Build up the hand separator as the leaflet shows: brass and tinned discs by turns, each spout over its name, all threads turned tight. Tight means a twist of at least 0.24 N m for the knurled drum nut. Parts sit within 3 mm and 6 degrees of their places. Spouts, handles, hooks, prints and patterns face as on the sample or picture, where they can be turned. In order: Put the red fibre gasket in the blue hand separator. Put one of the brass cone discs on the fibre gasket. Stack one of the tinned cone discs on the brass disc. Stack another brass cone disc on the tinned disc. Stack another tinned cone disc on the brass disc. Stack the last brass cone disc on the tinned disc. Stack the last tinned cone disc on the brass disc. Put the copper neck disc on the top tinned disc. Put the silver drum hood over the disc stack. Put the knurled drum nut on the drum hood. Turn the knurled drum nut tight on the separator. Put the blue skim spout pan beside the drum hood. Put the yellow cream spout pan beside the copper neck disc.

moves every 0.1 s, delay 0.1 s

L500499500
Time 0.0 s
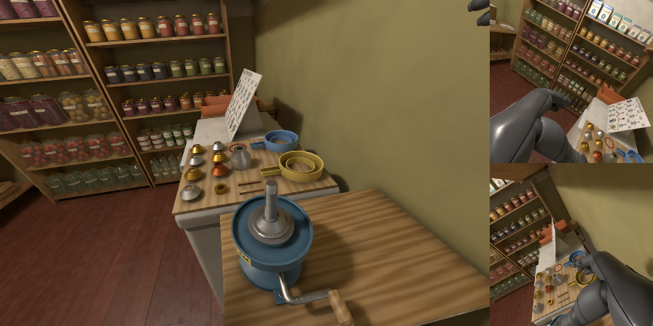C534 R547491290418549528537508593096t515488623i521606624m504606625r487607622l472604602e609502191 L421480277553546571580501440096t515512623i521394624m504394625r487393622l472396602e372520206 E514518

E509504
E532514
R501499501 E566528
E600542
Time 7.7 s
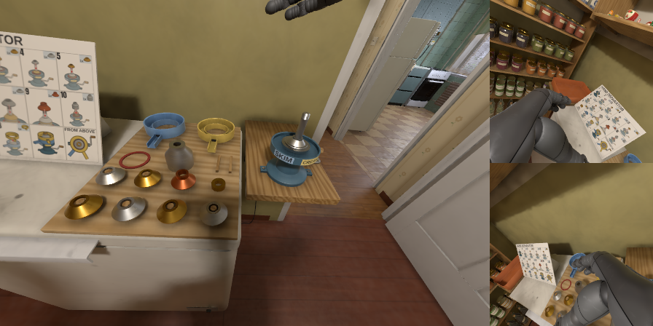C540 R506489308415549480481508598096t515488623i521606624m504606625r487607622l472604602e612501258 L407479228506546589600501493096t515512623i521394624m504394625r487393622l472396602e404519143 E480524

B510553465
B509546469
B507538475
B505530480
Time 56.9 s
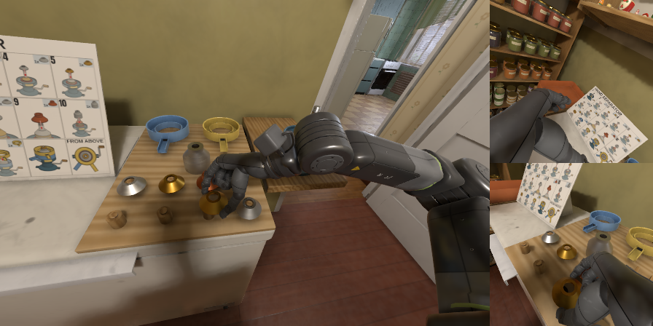C540 R492568307458585469438498579035t515512624i515580626m506544566r490541559l479540554e605549301 L407478228506546588600501493096t515512623i521394624m504394625r487393622l472396602e404519143 E480524

R538468530500516499500e520490481
R540469533500518499500e520489480
R542469535500519499500
R543470535500519500500
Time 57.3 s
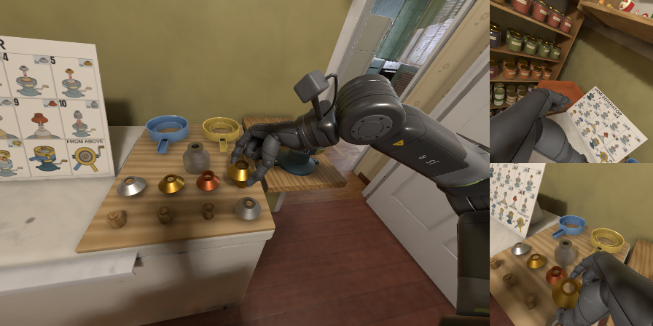C540 R504558318453585477454498589035t515512624i515580626m506544566r490541559l479540554e611546295 L407478228506546588600501493096t515512623i521394624m504394625r487393622l472396602e403519143 E480524

R543470536500519500500
R542470535500519500500
R542470535500519499500
R542471535501519499500
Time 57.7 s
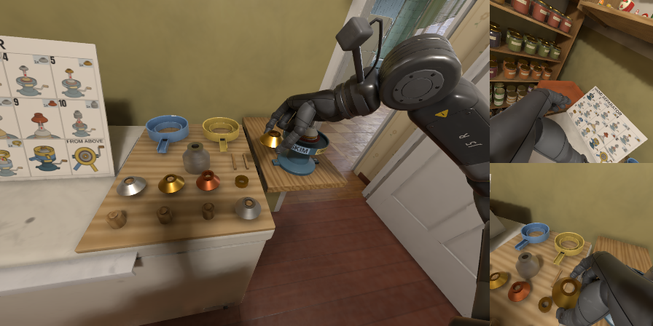C540 R523545334448585491481499598035t515512624i515580626m506544566r490541559l479540554e616544289 L407478228506546588600501493096t515512623i521394624m504394625r487393622l472396602e403519143 E480524

R541473534501519499500
R540474534500519499500
R537478532500518499500e497490500
R535483530500516499500
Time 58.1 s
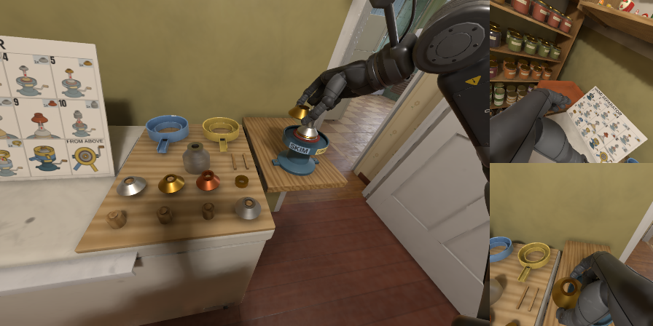C540 R537536346448586503503499600035t515512624i515580626m506544566r490541559l479540554e616543289 L407478228506546588600501493096t515512623i521394624m504394625r487393622l472396602e403519143 E480524

R527492523501513500500
R518500515501509500500
R509505508
R503504503
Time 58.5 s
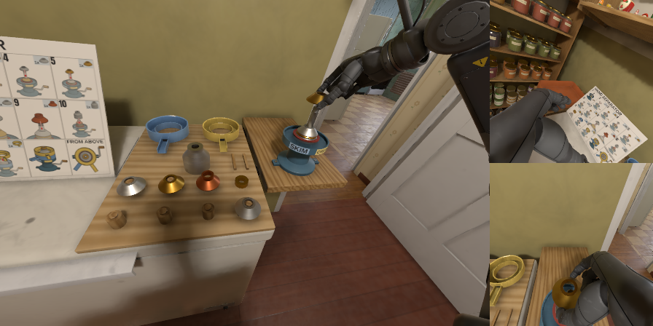C540 R548532356450586512521499598035t515512624i515580626m506544566r490541559l479540554e616541289 L407478229506546588600501493096t515512623i521394624m504394625r487393622l472396602e403519143 E480524

hold
hold
R500499499500501500500
hold
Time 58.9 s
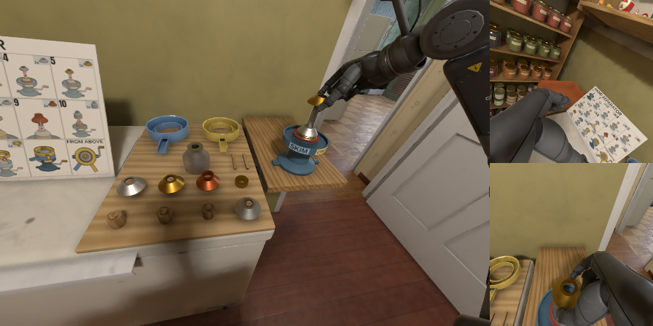C540 R549533357450586513523498597035t515512624i515580626m506544566r490541559l479540554e617542288 L407478229506546588600501493096t515512623i521394624m504394625r487393622l472396602e403519143 E480524

hold
R499504499
R498509499499500501500
R499515499
